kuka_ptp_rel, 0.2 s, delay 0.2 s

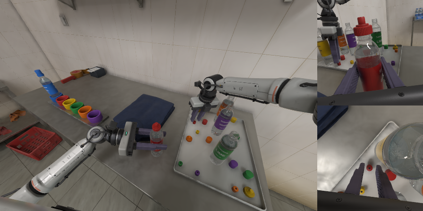R joints 99 9 -122 56 -67 63 18, 621 -91 41, 13 6 -99, 39 -92 0, 29. L joints -2 37 -12 118 -76 54 -66, 395 59 109, 25 -95 -17, -97 -25 0, 50. Torso joints 347. Base. Head 14 40. Camera 152 20 506, 74 18 -64, 24 -97 0

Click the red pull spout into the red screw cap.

R: PTP_REL {A1 -0.25, A2 -0.10, A3 -0.04, A4 -0.17, A5 -0.08, A6 -0.16, A7 -0.02}
L: GRIP(45.9)
